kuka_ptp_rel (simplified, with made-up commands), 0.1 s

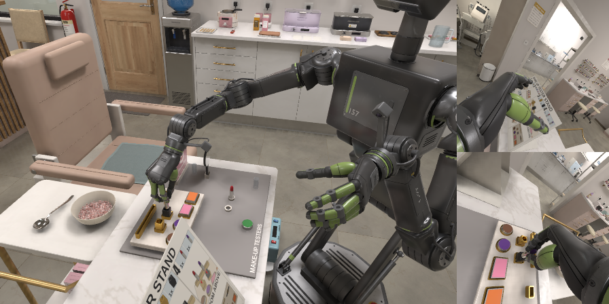R joints 57 42 -58 73 65 -50 -1, 631 -253 110, 6 3 -100, 91 41 7, 3, tips 15 37 124, 24 53 125, 6 58 126, -10 43 56, -22 42 51. L joints 24 14 -17 140 -10 -81 95, 506 151 379, 79 -54 -29, -60 -78 -17, 96, tips 15 12 123, 21 -106 124, 4 -106 125, -13 -107 122, -28 -104 102. Torso joints 451. Base. Camera 860 415 738, -47 -69 -56, -84 55 2

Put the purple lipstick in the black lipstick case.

R: PTP_REL {A1 -0.28, A2 -0.08, A3 -0.08, A4 -0.15, A5 -0.23, A6 0.44, A7 -0.09}
R: GRIP(0.0)
